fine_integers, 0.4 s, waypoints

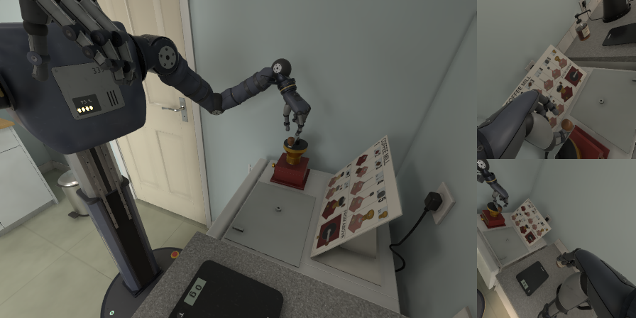R 373 -94 566, 0 0 -100, 82 57 0, 96, tips 15 -12 123, 21 106 124, 4 106 125, -13 107 122, -28 104 102. L 428 500 270, 0 -1 -100, -95 32 -1, 19, tips 15 -24 124, 15 -72 125, 7 -44 64, -10 -41 57, -22 -41 52. Base. Camera 714 -215 626, -50 67 -54, 80 60 0
37266,-9432,56607,14547,27829,-19,9600,1496,-1204,12306,2111,10564,12424,395,10632,12533,-1254,10667,12163,-2815,10435,10223,42811,49977,27001,18340,-25460,147,1914,1498,-2386,12420,1503,-7153,12494,660,-4448,6412,-1012,-4138,5685,-2175,-4144,5154,0,0,0

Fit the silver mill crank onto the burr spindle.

37209,-9456,56623,14545,27826,-11,9600,1492,-1200,12307,2112,10562,12425,393,10631,12533,-1256,10666,12164,-2816,10434,10224,37382,45786,31288,18331,-25457,142,2867,1501,-1691,12412,1506,-7641,12485,661,-4352,7333,-1012,-4038,6385,-2167,-3960,5591,1,0,1
